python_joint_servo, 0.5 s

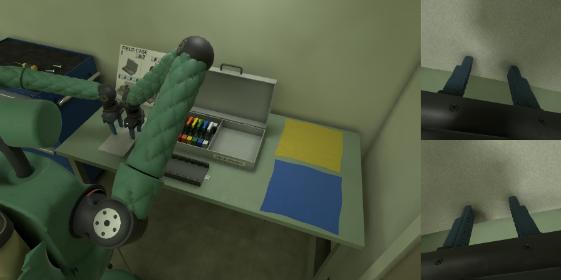R joints 127 8 -135 112 -58 42 165, 647 74 871, 0 7 -100, 100 0 0, 50. L joints 103 50 -109 122 93 -74 -19, 646 178 871, 1 -7 -100, -100 -1 -1, 51. Torso joints 563. Base. Camera -252 -603 1835, 70 22 -68, 33 -94 3
right.servo_j([2.222, 0.147, -2.364, 1.958, -1.021, 0.733, 2.881])
right.gripper.move(0.050)
left.servo_j([1.798, 0.881, -1.899, 2.135, 1.620, -1.298, -0.340])
left.gripper.move(0.051)
torso.move(0.563)
base.move(0.000, 0.000, 0.000)

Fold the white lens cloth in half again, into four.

right.servo_j([2.215, 0.141, -2.371, 1.958, -1.028, 0.723, 2.886])
left.servo_j([1.787, 0.878, -1.902, 2.133, 1.609, -1.291, -0.338])
